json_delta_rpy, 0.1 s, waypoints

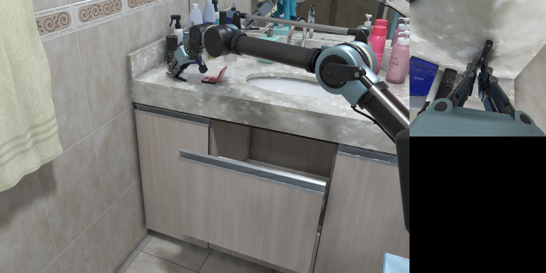R 752 1042 871, 31 65 -69, -90 43 0, 10. Camera -512 331 1368, 80 36 -48, 42 -91 0

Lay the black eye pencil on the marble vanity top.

{"arm": {"position": {"x": 0.4, "y": 0.5, "z": -1.3}, "rotation": {"roll": 0.1, "pitch": 0.0, "yaw": 0.0}, "grip": 0.28}}
